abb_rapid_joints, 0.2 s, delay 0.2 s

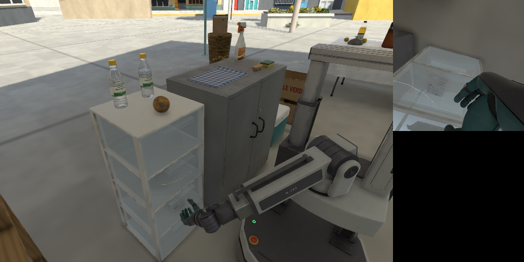R joints 33 67 40 -56 -62 -70, 381 -440 244, -38 -92 -6, 18 -1 -98, 41, tips 15 19 122, 21 76 123, 4 76 123, -12 76 120, -28 78 107. Torso joints 302. Camera 870 52 1093, -63 -57 -53, -66 75 -1
MoveAbsJ [33.0,67.0,39.9,-55.6,-62.0,-69.6], vmax, fine, tool0;
g_MoveTo 41.4;
Set_thumb [14.7,19.2,121.7];
Set_index [21.1,75.6,123.1];
Set_middle [4.0,75.7,122.8];
Set_ring [-12.4,76.4,119.8];
Set_little [-27.7,78.4,106.7];
Set_torso [302.5];

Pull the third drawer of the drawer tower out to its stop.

MoveAbsJ [32.8,56.1,65.1,-71.1,-58.6,-66.2], vmax, fine, tool0;
g_MoveTo 42.0;
Set_thumb [14.3,18.8,122.2];
Set_middle [4.1,75.7,122.9];
Set_ring [-12.5,76.2,119.8];
Set_little [-27.7,78.5,106.7];
